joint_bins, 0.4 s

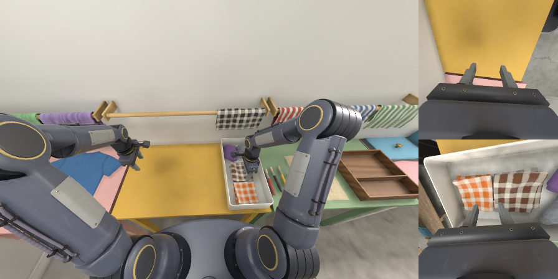R joints 0 41 -6 108 -24 46 -74, 398 -227 105, -21 0 -98, 98 0 -21, 44. L joints -5 21 -22 108 -15 44 -96, 434 322 212, 9 0 -100, -100 1 -9, 55. Torso joints 591. Base. Head -3 49. Camera 51 -4 802, 66 -3 -75, -5 -100 0

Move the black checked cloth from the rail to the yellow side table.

117 88 120 170 111 94 143 126 128 128 128 128 128 128 128 126 128 128 128 128 128 128
